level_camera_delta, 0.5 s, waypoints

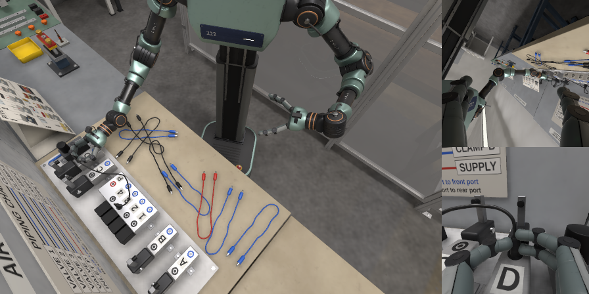R -574 883 457, -54 7 -84, -84 -6 54, 5, tips 0 -12 130, 12 8 132, -12 11 131. L 193 716 568, -84 34 43, -30 36 -88, 126, tips 0 75 145, 12 -74 147, -12 -74 147. Base. Camera 1780, 2 86 51, 100 -2 0

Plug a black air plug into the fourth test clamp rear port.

R499501499500500500495t500518487i500482489m500483490 L499500499 B500500500
